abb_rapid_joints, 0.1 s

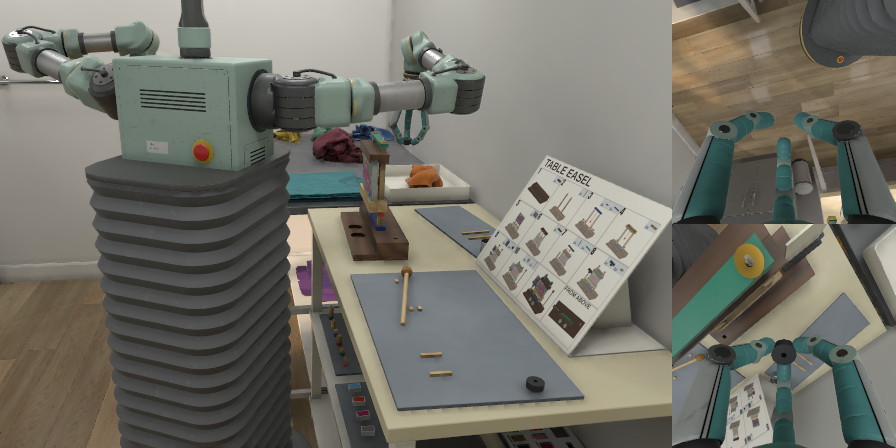R joints 94 58 -78 96 -128 123 -139, 507 -349 274, 7 7 -100, 72 -70 1, 24, tips 0 -20 146, 18 10 146, -16 9 146. L joints 133 75 -116 133 146 -116 140, 318 349 281, 0 0 -100, -71 -71 0, 29, tips 0 22 147, 19 -11 147, -20 -11 147. Torso joints 393. Base. Camera -1034 -664 571, 89 30 -33, 32 -95 2
T_ROB_R: MoveAbsJ [94.0,57.9,-78.4,96.2,-128.4,122.7,-139.4], vmax, fine, tool0;
T_ROB_R: g_MoveTo 23.9;
T_ROB_R: Set_thumb [0.0,-20.5,145.8];
T_ROB_R: Set_index [17.9,9.8,145.9];
T_ROB_R: Set_middle [-16.5,9.4,145.8];
T_ROB_L: MoveAbsJ [132.9,75.2,-116.3,133.3,146.4,-115.7,139.8], vmax, fine, tool0;
T_ROB_L: g_MoveTo 28.8;
T_ROB_L: Set_thumb [0.0,22.3,147.0];
T_ROB_L: Set_index [19.4,-11.1,146.6];
T_ROB_L: Set_middle [-19.6,-11.2,146.5];
Set_torso [393.2];
Set_base [0.0,0.0,0.0];

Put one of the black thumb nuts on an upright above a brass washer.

T_ROB_R: MoveAbsJ [103.6,50.9,-82.8,96.2,-126.3,129.6,-151.6], vmax, fine, tool0;
T_ROB_R: g_MoveTo 9.4;
T_ROB_R: Set_thumb [0.0,-10.6,141.6];
T_ROB_R: Set_index [5.6,1.7,139.0];
T_ROB_R: Set_middle [-5.6,3.1,140.5];
T_ROB_L: MoveAbsJ [132.9,75.2,-116.3,133.2,146.4,-115.7,139.8], vmax, fine, tool0;
T_ROB_L: g_MoveTo 29.0;
T_ROB_L: Set_thumb [0.0,22.4,147.0];
T_ROB_L: Set_index [19.0,-11.1,146.5];
T_ROB_L: Set_middle [-19.1,-11.3,146.5];
Set_base [0.1,0.1,0.0];
